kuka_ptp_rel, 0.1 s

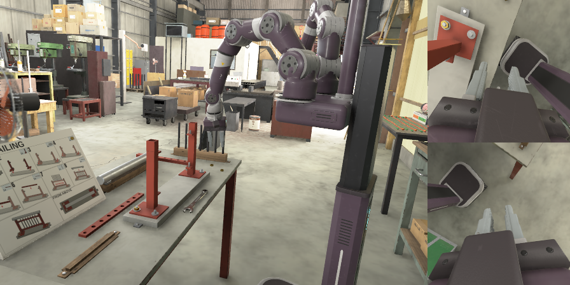R joints 56 3 41 97 24 49 -131, 295 -407 386, 18 29 -94, 85 -53 0, 24. L joints -14 39 43 78 42 21 -91, 437 40 186, 0 -25 -97, -91 -41 10, 40. Torso joints 875. Base. Camera -258 1204 527, 51 -83 -24, -84 -53 5

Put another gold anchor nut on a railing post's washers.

L: PTP_REL {A1 -2.78, A2 4.75, A3 -1.90, A4 -3.61, A5 0.09, A6 -0.93, A7 2.70}
